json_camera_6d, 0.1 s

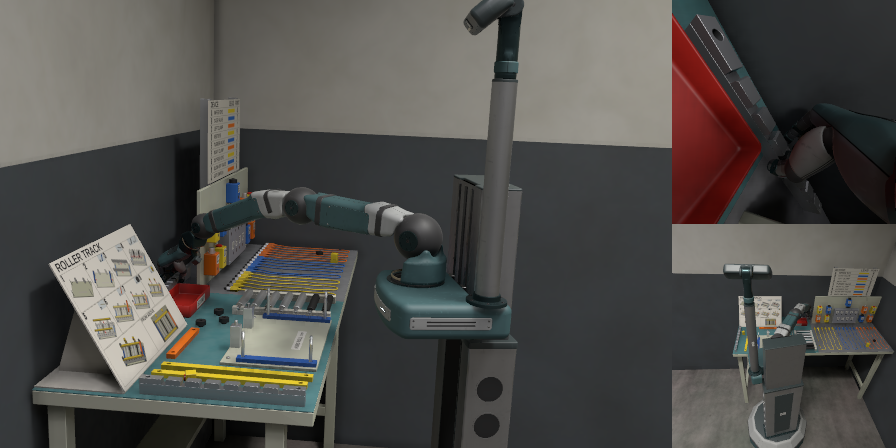R -499 179 2137, -1 82 57, -100 -6 6, 11, tips 15 28 124, 15 65 126, 6 43 74. Base. Camera 628, 4 -98 -19
{"arm": {"position": [-0.499, 0.179, 2.137], "rotation": [-0.084, 0.565, -0.821, -0.996, -0.055, 0.064], "gripper": 0.011, "thumb": [0.015, 0.028, 0.124], "index": [0.015, 0.065, 0.126], "middle": [0.006, 0.043, 0.074]}, "base": [0.000, 0.000, 0.000]}

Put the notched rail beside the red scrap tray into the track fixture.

{"arm": {"position": [-0.499, 0.179, 2.137], "rotation": [-0.085, 0.566, -0.820, -0.996, -0.055, 0.065], "gripper": 0.005, "thumb": [0.015, 0.032, 0.124], "index": [0.015, 0.060, 0.126], "middle": [0.006, 0.043, 0.074]}, "base": [0.000, 0.000, 0.000]}
